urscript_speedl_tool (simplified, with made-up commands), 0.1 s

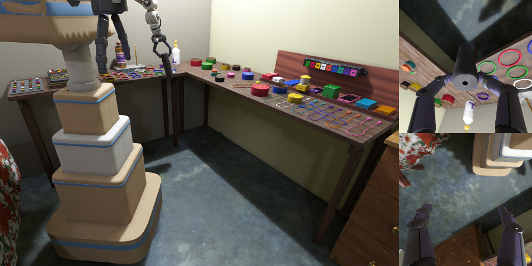R -195 107 537, 0 100 0, 7 0 100, 126, tips 0 -74 146, 0 74 147. L -225 260 1503, 21 93 29, -98 20 5, 43, tips 0 30 146, 0 -30 146. Base. Camera 1142, 1 49 87, 100 -3 0

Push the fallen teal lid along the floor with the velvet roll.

right: speedl(in_tool([0.000, 0.000, 0.000, 0.00, 0.00, 0.00]), a=5)
right: rq_move(0)
right: set_thumb([0.000, 0.000, 0.000])
right: set_index([0.000, 0.000, 0.000])
left: speedl(in_tool([0.041, -0.043, 0.098, 0.31, -0.28, -0.54]), a=5)
left: rq_move(199)
left: set_thumb([0.000, 0.000, 0.000])
left: set_index([0.000, 0.000, 0.000])
set_base([0.000, 0.000, 0.00])
